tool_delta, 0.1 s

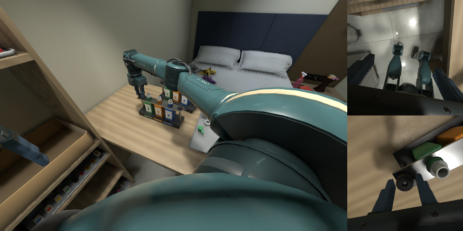R -199 402 583, 0 100 -2, 76 -1 -65, 39. L -295 214 55, 0 100 0, 71 0 71, 110. Base. Head -45 45. Camera 545, 0 71 71, 100 0 0

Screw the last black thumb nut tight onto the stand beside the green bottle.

R500500500500500445500 L500500500 B500500500 E501500
